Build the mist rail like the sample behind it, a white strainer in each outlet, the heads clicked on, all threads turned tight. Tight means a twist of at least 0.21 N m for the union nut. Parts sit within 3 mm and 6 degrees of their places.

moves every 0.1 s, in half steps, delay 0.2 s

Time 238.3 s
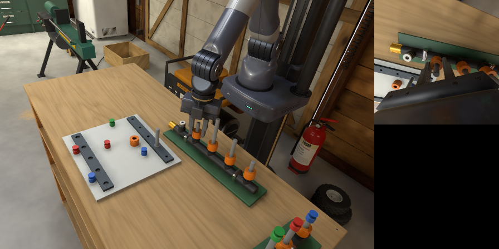C537 R517626410500600500587500450029e550505457

R499500504502612500500
R499500504502612500500
R499500504502612500500
R499500504502612500500
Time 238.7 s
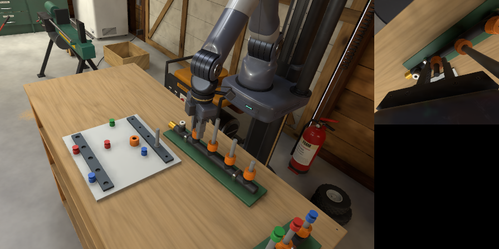C537 R517626410501600499521499402029e549505457

R499500504502612500500
R500502502502610500500
R500502502504612501500
R502500502504612501500
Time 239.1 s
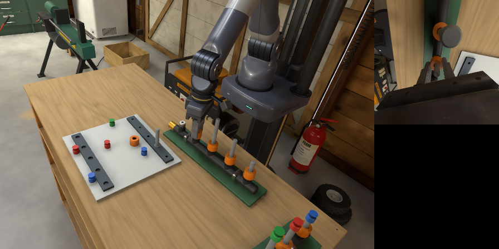C537 R517626410500600499441499419029e549505457

R502500502502612500500
R502502502500612500500
R500500502500612500500
R500500502500604500500
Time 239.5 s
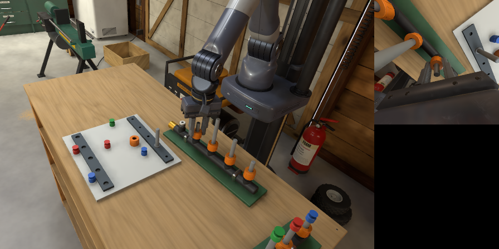C537 R517626410500600500401500489029e550505457

R500500502500566500500
hold
R500500502500504500500
hold
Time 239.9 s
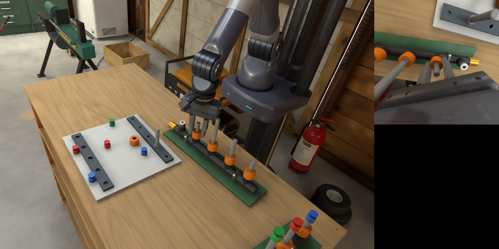C537 R518626410500600500408500539029e550505457

hold
R500500502500500500510
R500500502500500500508
hold
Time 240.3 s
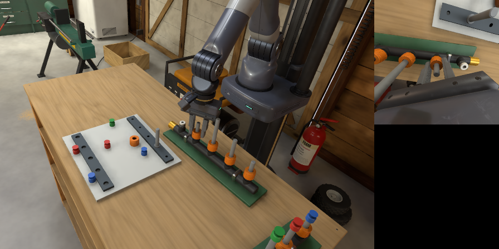C537 R518626410500600500408500539033e550505457

hold
R500498502500492500500
R500498502500458500500
R500498502500420500500
R502498502500402498500
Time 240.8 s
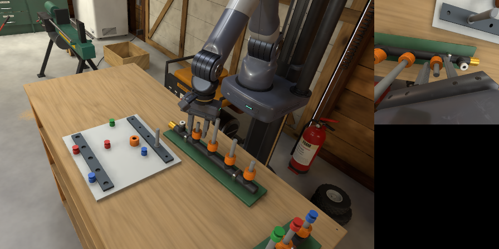C537 R517626410500600500406500533037e550505457

R502498500500400498500
R500500500498400500500
R500500502498398500500
R499498504500398500500
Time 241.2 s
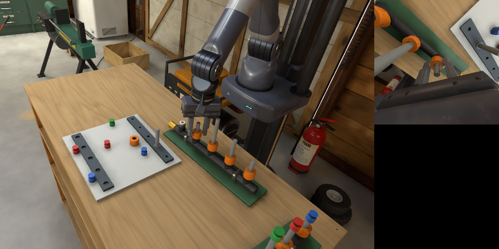C537 R518626410500600500407500463037e549505457

R500498502500398500500
R500498500500398498500
R500498502500398498500
R500500502498400500500
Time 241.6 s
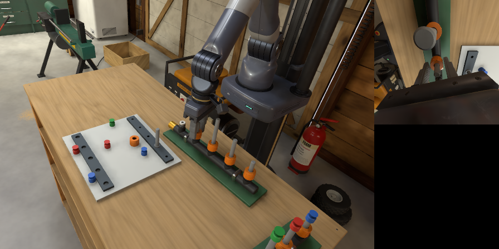C537 R517626410500600500459500409037e549505457

R502500502498400500500
R502498502500400500500
R500498502500404500500
R500498502500440500500
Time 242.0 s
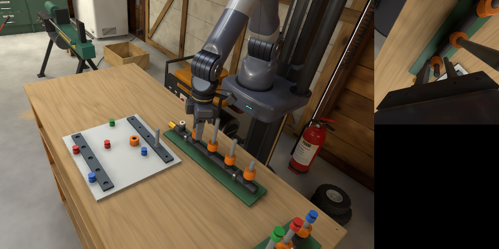C537 R518626410500600500532500405037e550505457

R500500502500478500500
hold
hold
R500498502500502500463
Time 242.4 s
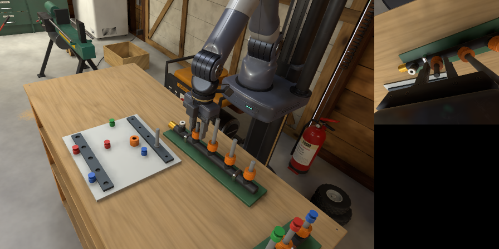C537 R517626410500600500564500423037e550505457

hold
hold
hold
hold
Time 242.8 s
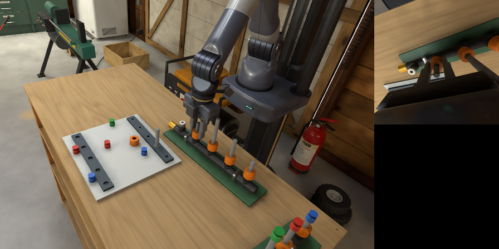C537 R517626410500600500564500423029e550505457

hold
R500498502500546500500
R500500502500592500500
R500500502500608500500
R500500502500610500500
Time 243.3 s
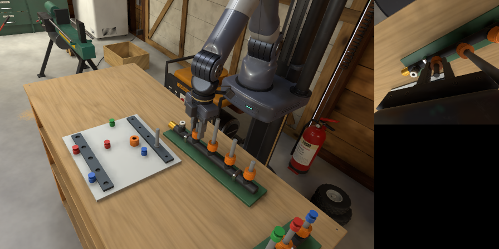C537 R517626410500600500535500406029e549505457

R500500502500610500500
R500500502500608500500
R500500502502598502500
R500500502502586500500
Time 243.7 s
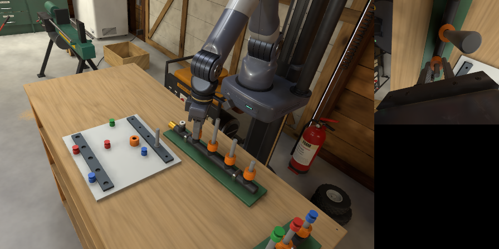C537 R517626410501600500455500411029e549505457

R500500502500572500500
R500500502500564500500
R500500502500560500500
R500500502500554500500
